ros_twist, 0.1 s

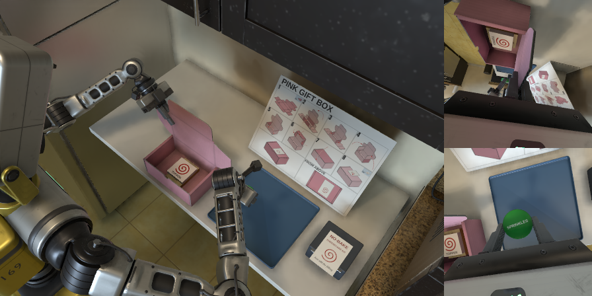R 498 -266 922, 42 0 -91, 2 -100 0, 56. L 529 76 975, 4 -71 -70, 100 2 3, 3. Base. Camera 42 -587 1904, 44 40 -80, 67 -75 0

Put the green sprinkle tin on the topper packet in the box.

right_twist: {linear: {x: -0.117, y: 0.232, z: -0.001}, angular: {x: 0.00, y: 0.00, z: 0.00}}
right_gripper: {position: 0.054}
left_twist: {linear: {x: 0.000, y: 0.000, z: 0.000}, angular: {x: 0.00, y: 0.00, z: 0.00}}
left_gripper: {position: 0.005}
cmd_vel: {linear: {x: 0.000, y: 0.000}, angular: {z: 0.00}}
